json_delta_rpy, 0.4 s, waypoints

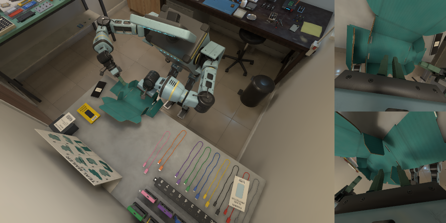R 486 -173 929, 6 65 -76, -34 -70 -63, 36. L 497 30 975, 17 -33 -93, 9 -93 35, 13. Base. Camera 840 504 1883, -34 -27 -90, -61 79 -1

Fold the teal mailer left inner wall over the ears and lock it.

{"right": {"position": {"x": 10.8, "y": 4.2, "z": 24.3}, "rotation": {"roll": -12.7, "pitch": 12.3, "yaw": -26.6}, "grip": 0.89}, "left": {"position": {"x": 15.2, "y": 84.2, "z": 7.2}, "rotation": {"roll": -18.6, "pitch": -8.7, "yaw": 5.6}, "grip": 0.68}, "base": {"forward": 0.1, "left": -0.1, "turn_left": 0.0}}
